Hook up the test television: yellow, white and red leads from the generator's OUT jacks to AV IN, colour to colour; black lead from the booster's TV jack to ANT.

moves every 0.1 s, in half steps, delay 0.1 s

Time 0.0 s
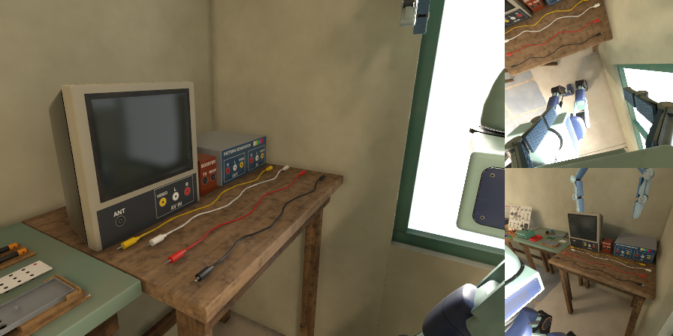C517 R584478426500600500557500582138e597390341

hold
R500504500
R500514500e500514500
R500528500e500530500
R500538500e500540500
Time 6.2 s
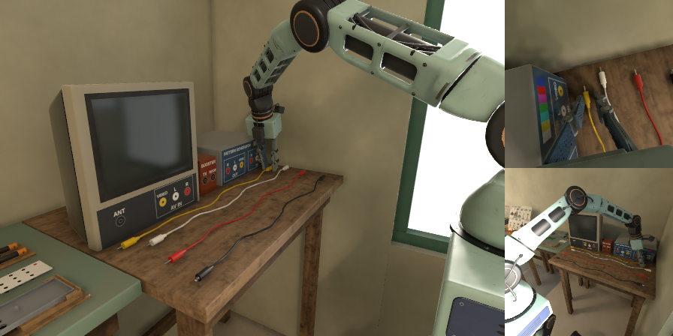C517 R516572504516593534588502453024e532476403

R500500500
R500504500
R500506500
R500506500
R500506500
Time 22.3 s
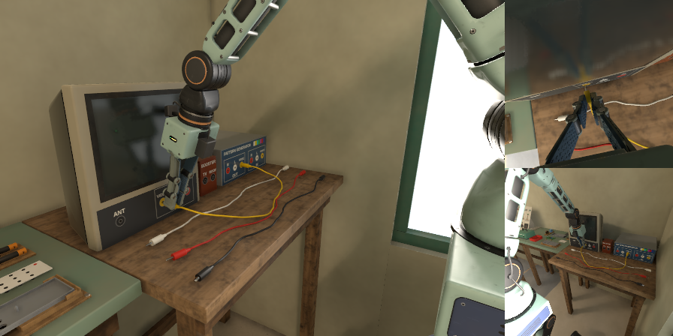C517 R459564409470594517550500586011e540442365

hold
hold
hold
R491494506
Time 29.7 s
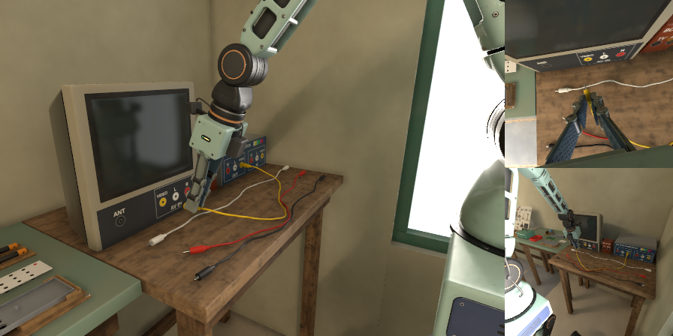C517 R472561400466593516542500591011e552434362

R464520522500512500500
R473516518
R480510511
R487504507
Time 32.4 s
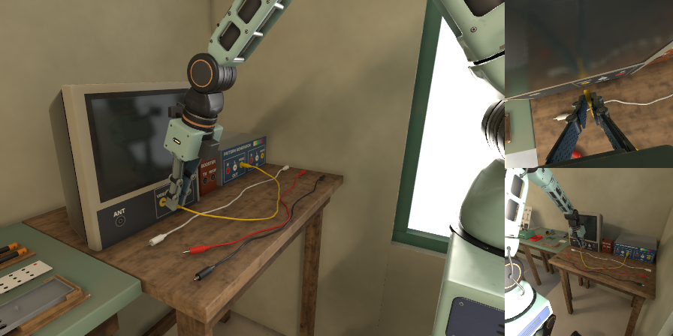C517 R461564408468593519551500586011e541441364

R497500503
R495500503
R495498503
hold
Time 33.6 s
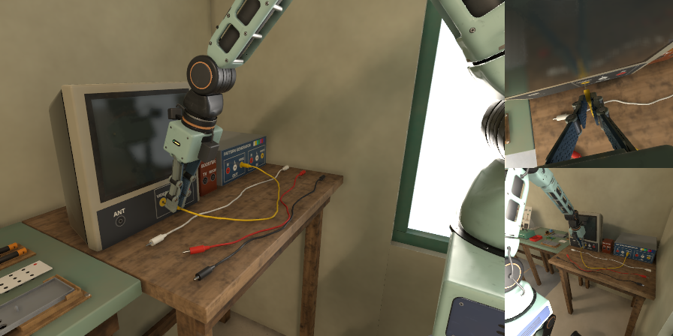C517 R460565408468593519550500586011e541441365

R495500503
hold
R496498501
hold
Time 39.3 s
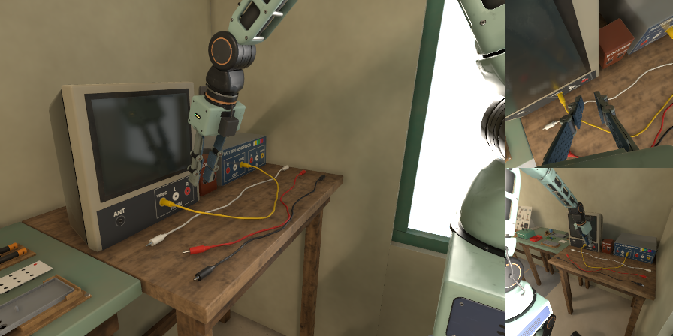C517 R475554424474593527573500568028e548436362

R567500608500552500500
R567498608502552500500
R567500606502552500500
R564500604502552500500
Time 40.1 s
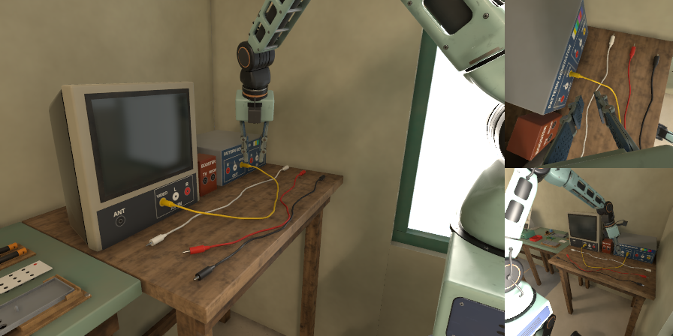C517 R505554470502593537600500495028e538446376

R566500602500550500500
R562504595500544500500
R556512586502538500500
R546522570502528500500
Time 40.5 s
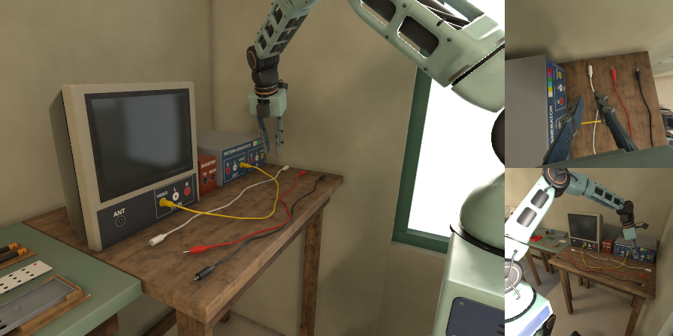C517 R519554492515593533591500458028e534459390

R536530551502516500500
R526530533502508500500
R515528521
R507518511
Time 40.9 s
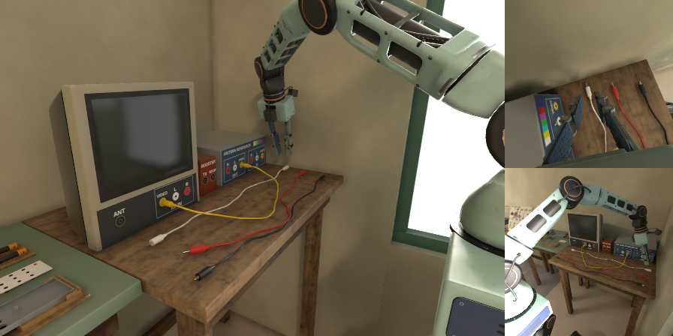C517 R528560504521593531583499445027e535469401

R503510505
R502502502
hold
hold
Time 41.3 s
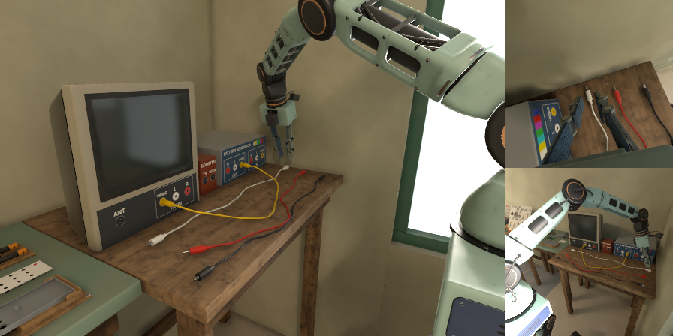C517 R529562506521593531583500445028e535471403

R500506502
R501514504500498500500
R501528506500496500500
R504538507500496500500
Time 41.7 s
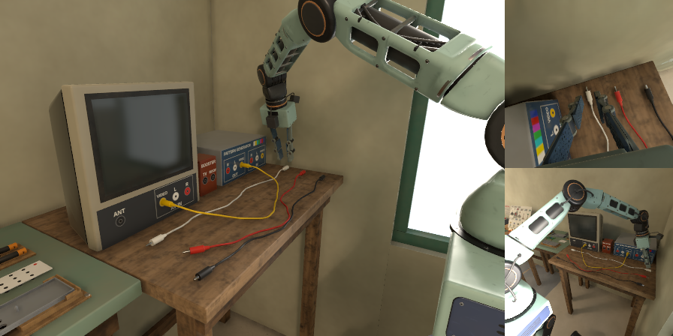C517 R529564506520593532584500445028e535471403

R503540505
R501530504500498500500
R500520500
R500510500
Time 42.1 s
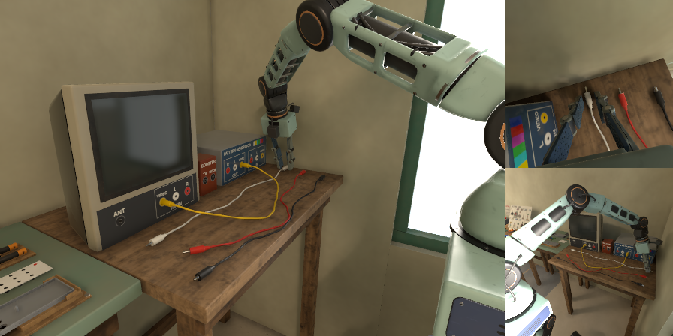C517 R530572507520593531585500447028e535475405

R500504500
hold
hold
R500504500500500500490
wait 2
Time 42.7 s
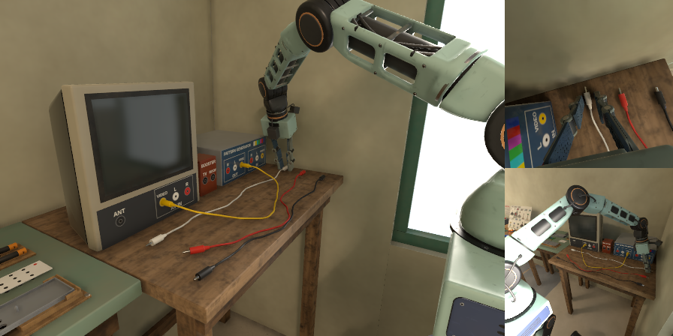C517 R530573507520593532585499447021e534476405

hold
R498502500500500502482
hold
hold
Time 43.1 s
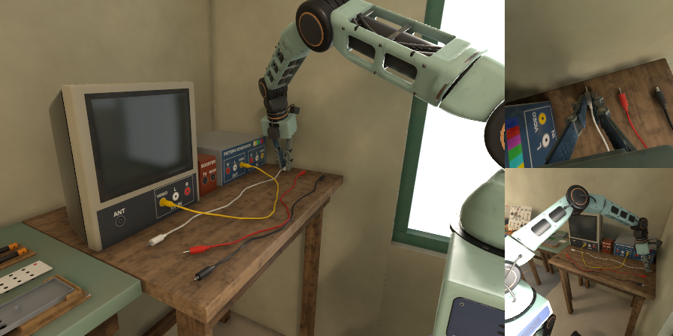C517 R530573507520593532585500447012e534475405

hold
hold
hold
R500498500500498500500
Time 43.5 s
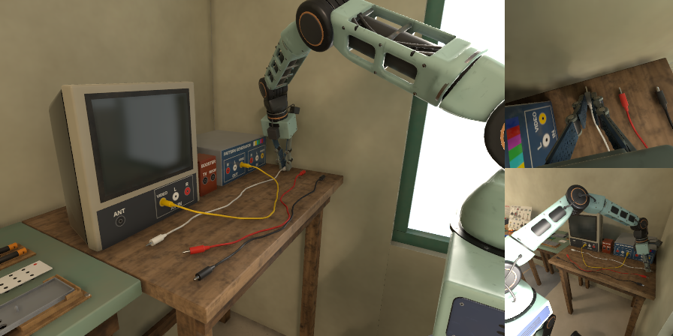C517 R530573507520593532585500447011e534475405

R500492498500496500500
R499474494500492500500
R497452488500484500500
R496430480500474500500
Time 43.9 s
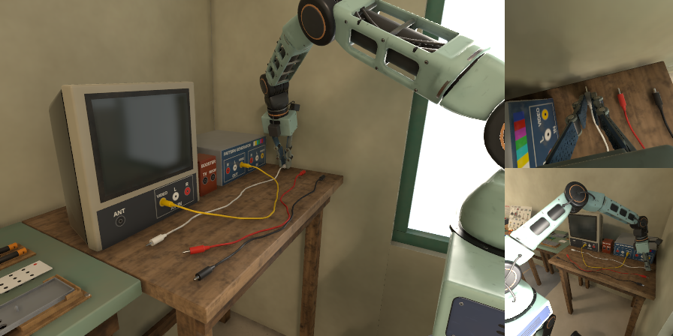C517 R530569506518593533587500451011e535473404

R496414474500464500500
R492414465500456500500
R483426453500448500500
R475446442500438498500
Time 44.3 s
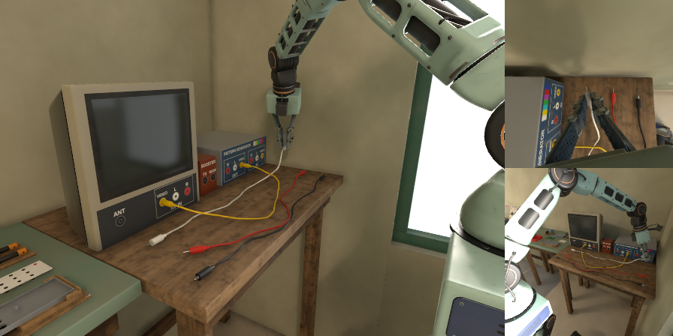C517 R528551500507593537598501479011e542457396

R466466432500428498500
R461488427498424500500
R457506426498424500500
R454526430500428500500
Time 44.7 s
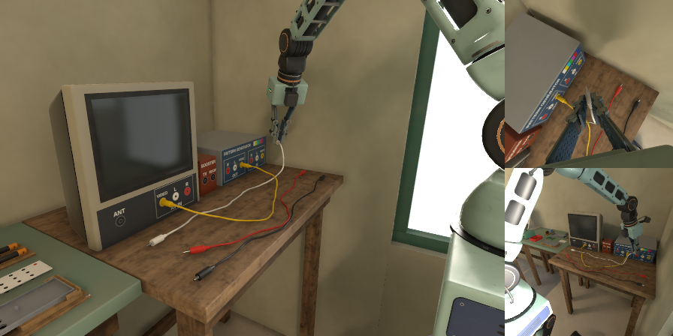C517 R520546484487593536594500533011e556442387

R453544435500432500500
R451556445498438500500
R453560465498446500500
R456556485500458500500
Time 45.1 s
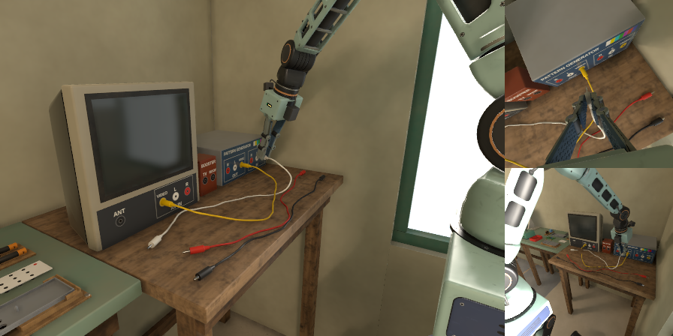C517 R509556471473593525567500574011e563440389

R462544504500472502500
R468532511500482502500
R474518514
R484506512500498500500
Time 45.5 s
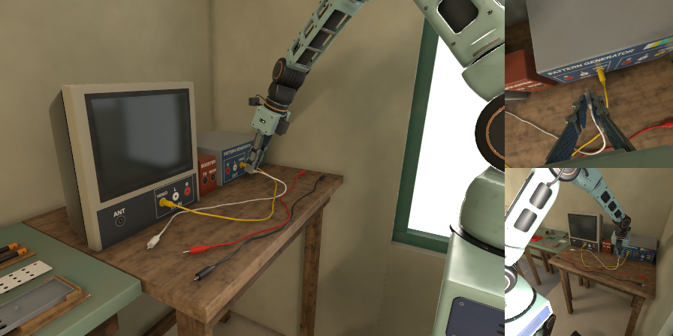C517 R501565472468593519551500586011e563447399

R491500506
R497500503
hold
hold
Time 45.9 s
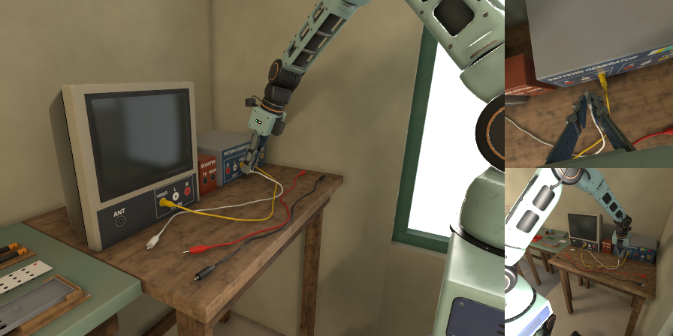C517 R499565473468593519551500586011e561449400

hold
R497498507
R493496514
R490498512
R489500507
R489500505
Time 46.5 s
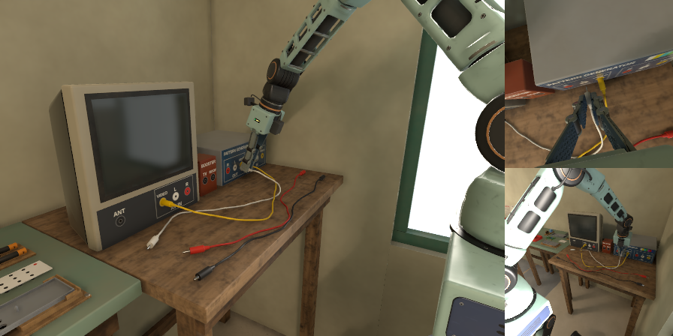C517 R498565476468593519551500586011e560450401

R489500507
R489500507
R491498506
R493498506
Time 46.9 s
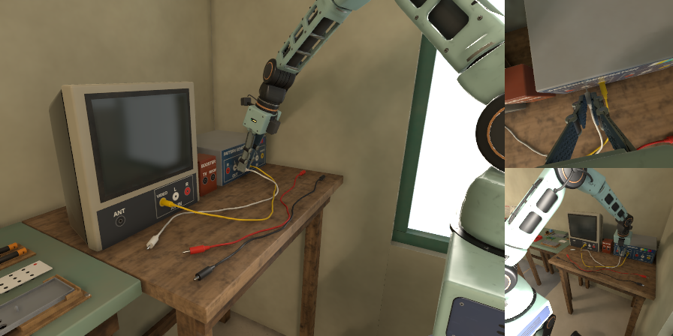C517 R496565477468593518550500586011e559452402

hold
hold
R487498507
R477498509
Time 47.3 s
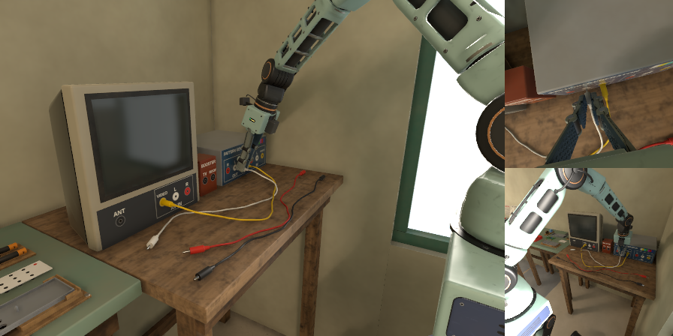C517 R495565477468593518550500586011e558452402

R476496510
R476496510
hold
R481496506
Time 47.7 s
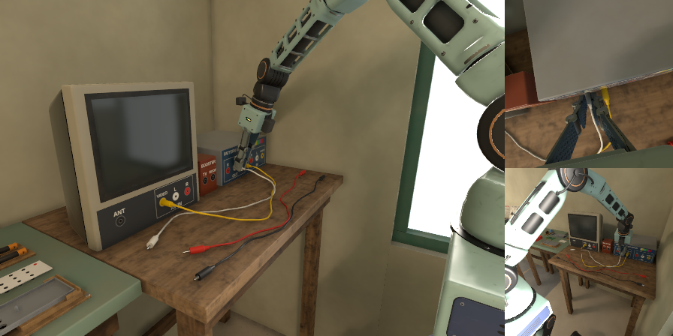C517 R493565478470594518551500586011e556454403

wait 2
R489498505
R497502503
R502502500
R505502497
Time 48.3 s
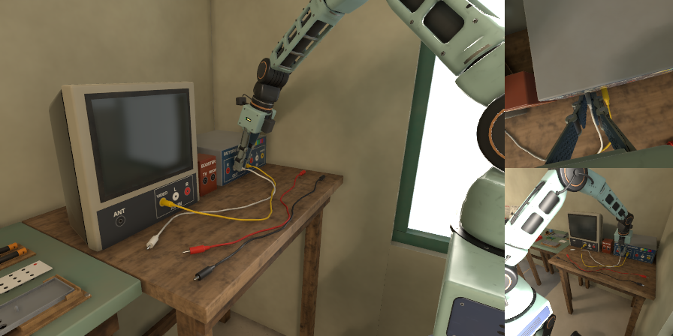C517 R493565478469593518551500586011e556454403

hold
hold
R500500500500500500500
hold
hold
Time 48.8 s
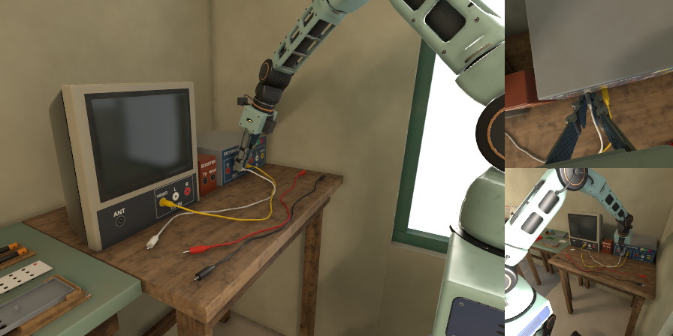C517 R493565478467593519551500586011e557453403

hold
R502500500500500500510
hold
hold
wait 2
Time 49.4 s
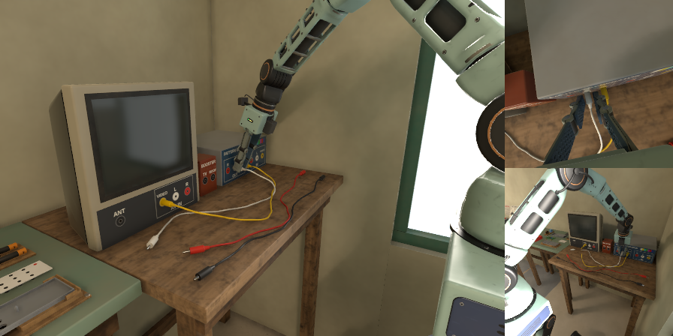C517 R493565478467593519551500586022e558453403

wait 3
R498500500
hold
hold
R505496497
R509492494
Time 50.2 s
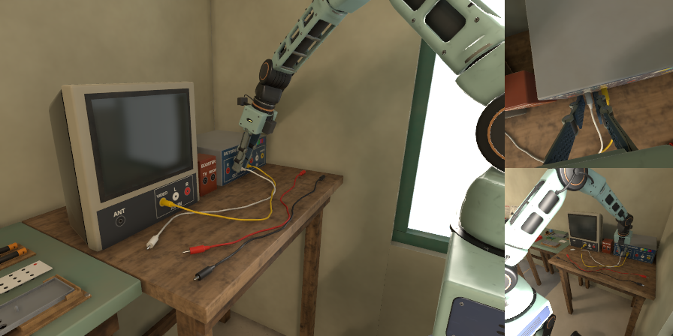C517 R493565478467593519551500586022e557453403

R514480491
R518468488500498498503
R517460474500490498500
R509464459502482500500
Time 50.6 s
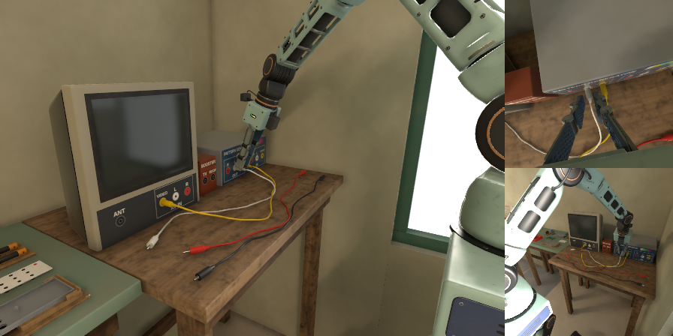C517 R496560476468593519550500587022e560449400

R493474442502468500500
R476484428503454497500
R465494418505446497500
R460498411504440499500
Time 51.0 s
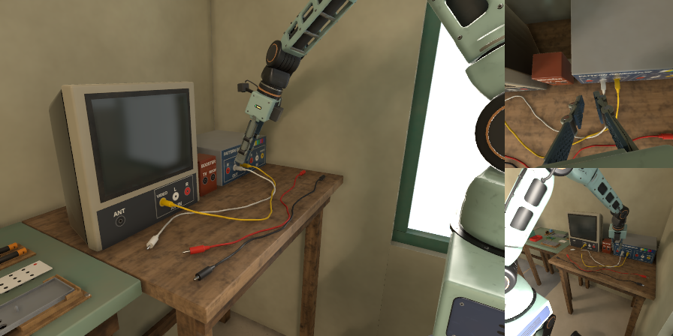C517 R495554464465593513528497596025e565444395

R459500409504438501500
R459500409504438501500
R459500407504440501500
R459500407504440501500
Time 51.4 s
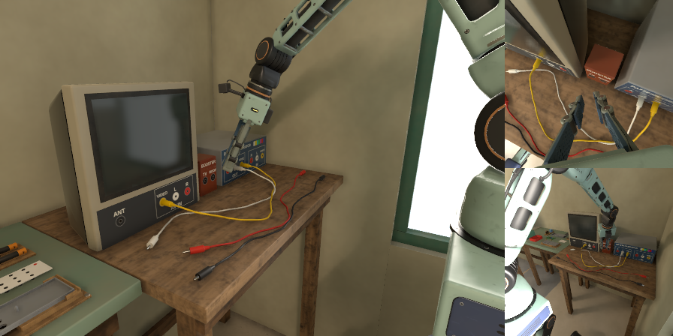C517 R485554444462592500483493598025e566442394

R459500409505438503500
R459500409505438503500
R460500413503440503500
R460498411503440503500
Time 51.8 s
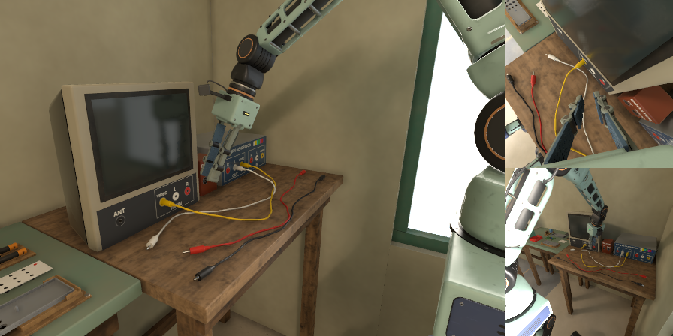C517 R476554424464592486440489579025e565443394

R461500410503438505500
R460500411501440506500
R461506418501446504500
R465512426501454504500
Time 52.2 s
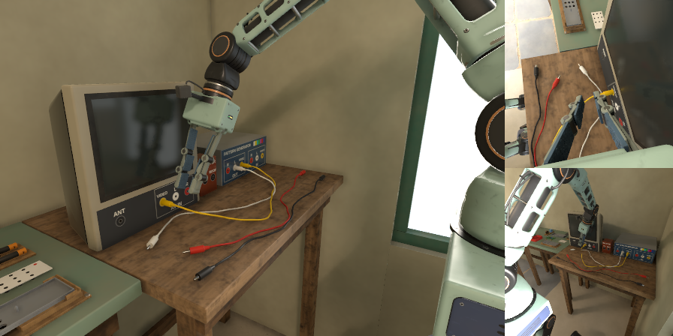C517 R467554404471592473411485544025e559447397

R468520440501468504500
R471528453500480502500
R478530466500490502500
R483526479
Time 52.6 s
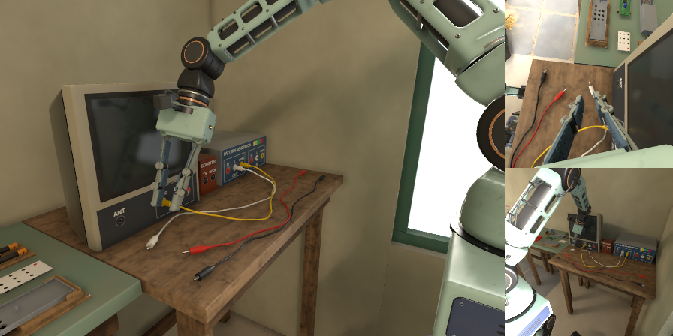C517 R460559391478592466403483518025e551453398

R491518488
R495510495
hold
hold
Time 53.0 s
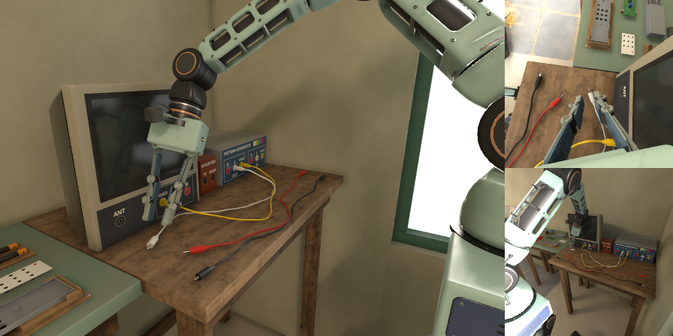C517 R457563387478592466403483517025e548455398

hold
R498506500
R498514500498502500500
R495528503498504500500
R493536504500504500500
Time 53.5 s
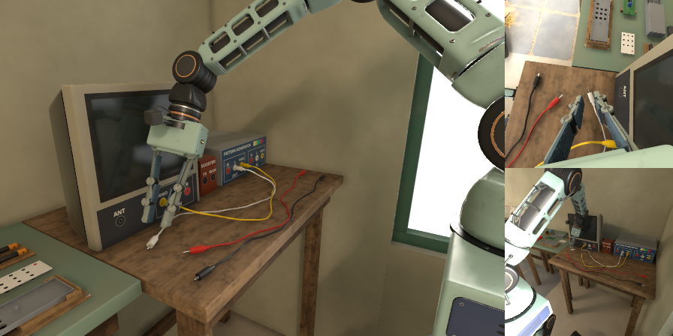C517 R457564387477591466403482518025e547456399

R492536502500504500500
R496530501
R498518502
R498510502
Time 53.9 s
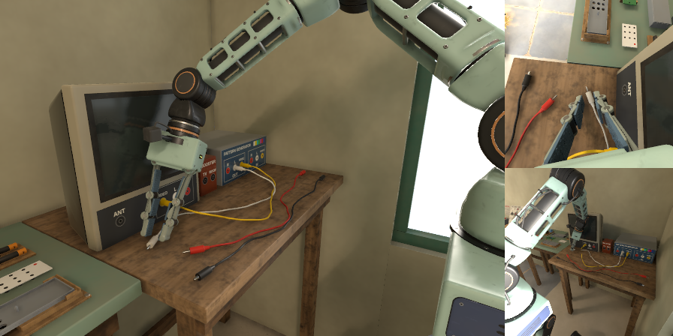C517 R455572388476591466404483520025e545460401

hold
hold
R496506499502500500493
R494506499502500500475
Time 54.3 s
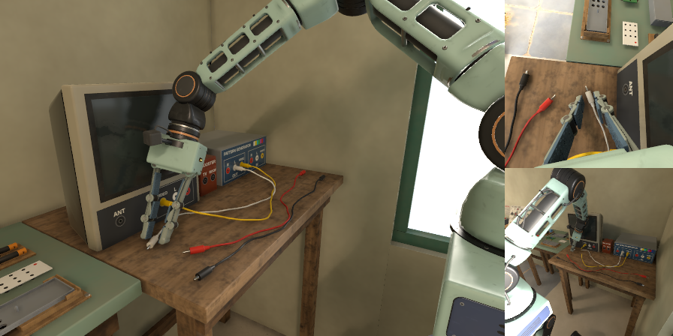C517 R455573388476591466404483521025e544460401

R494508499
R498504498
hold
hold
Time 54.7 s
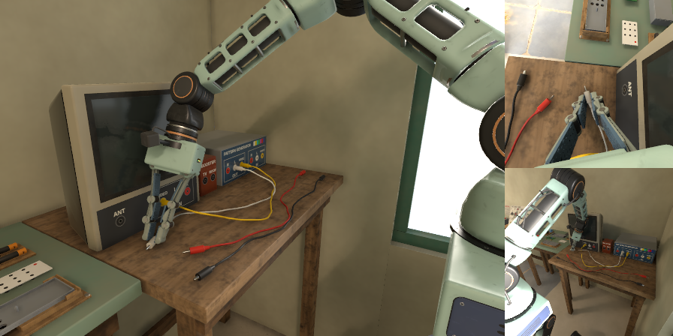C517 R455573388477591467404483520012e543461401

hold
hold
R500498500
R500492502
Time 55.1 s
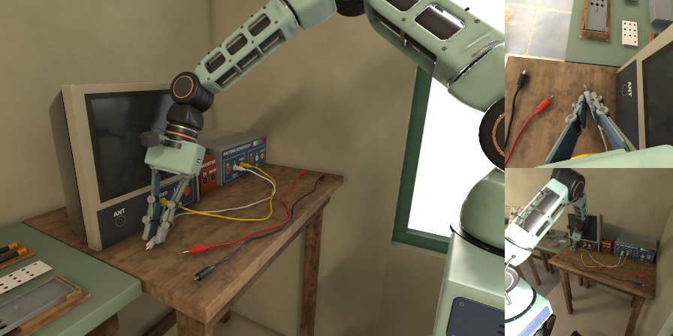C517 R455573388476591467404483520011e543460401

R503474505500502500500
R507458511500504500500
R513452520500516498500
R520456526497530497500
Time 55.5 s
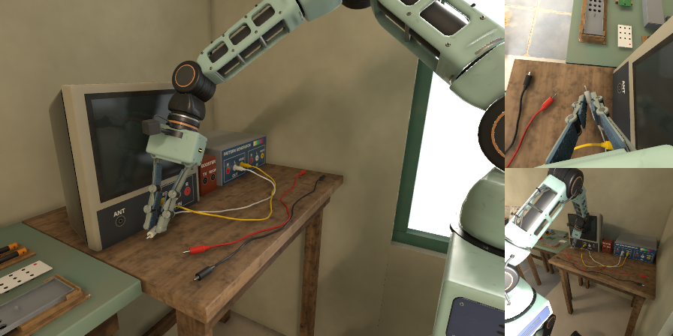C517 R455567390475591468404483524011e546458400

R529468530497548495500
R536480535497564495500
R538488534497572495500
R538490534494576493500
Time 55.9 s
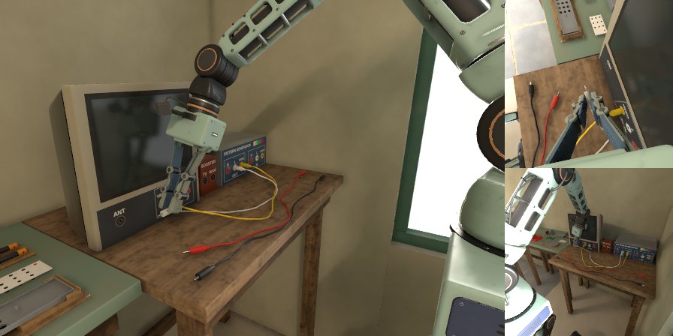C517 R462560397467592478421486560011e554448394

R536492533494576493500
R534492531495578495500
R531494530493578495500
R529494528493580495500
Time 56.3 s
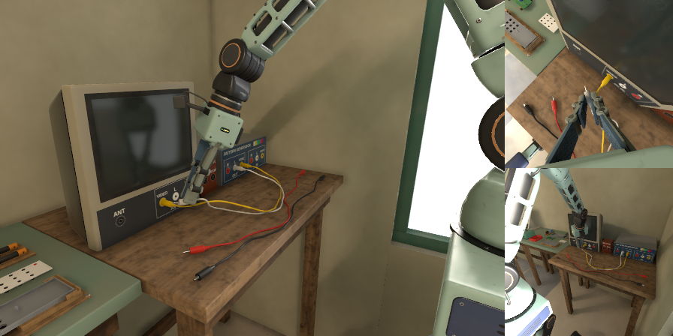C517 R470559404462592495469492595011e559438382

R523496528493576497500
R514498526494574499500
R503510524494566499500
R491520523496554501500
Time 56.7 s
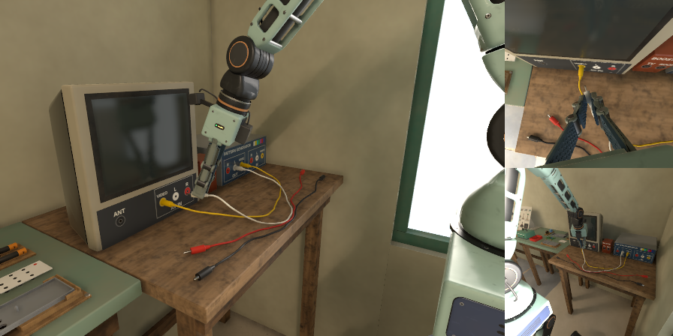C517 R475558410464593511525498597011e557434370

R478528519498538500500
R471528517498526500500
R472518514498514500500
R480508511500506502500
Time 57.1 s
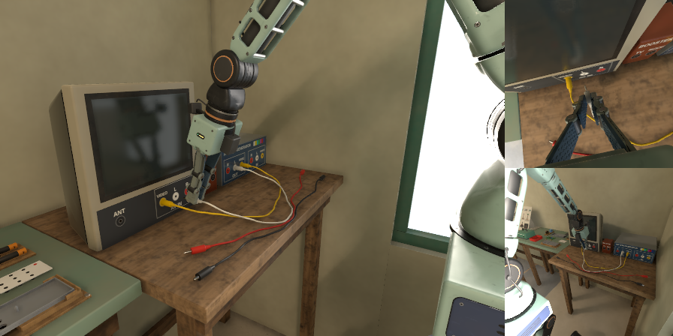C517 R470564414468593518549500587011e547438367

R487504507
hold
R498500500
hold
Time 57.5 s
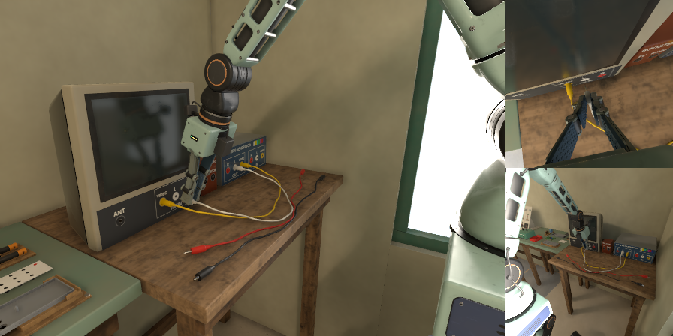C517 R467564416468593519551500586011e544440367

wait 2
R495500505
R490500510
R490500508
R489500507
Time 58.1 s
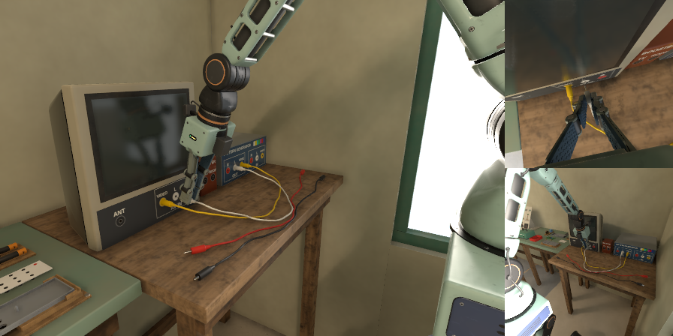C517 R466564417468593519550500586011e544440368

R489500507
R489500507
R487498507
R486498509
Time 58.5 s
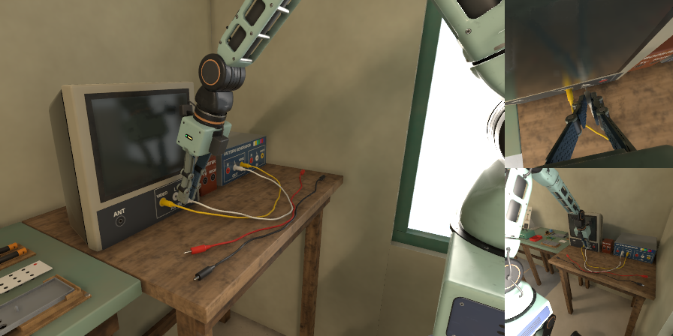C517 R465564418469593519550500586011e542441369

R484498510
hold
hold
hold
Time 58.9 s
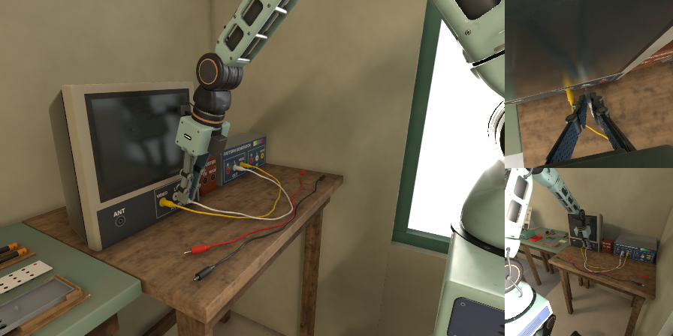C517 R464564417470594518550500586011e542442369

R497498505
R504500499
R505498497
R505496497
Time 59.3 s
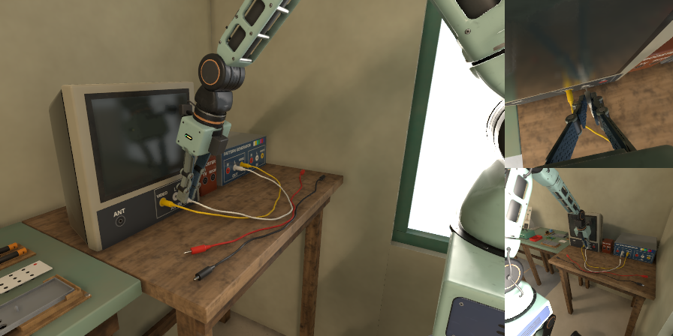C517 R464564418468593519550500586011e543441369

R500496500
R497498503
R493500504
R495500503
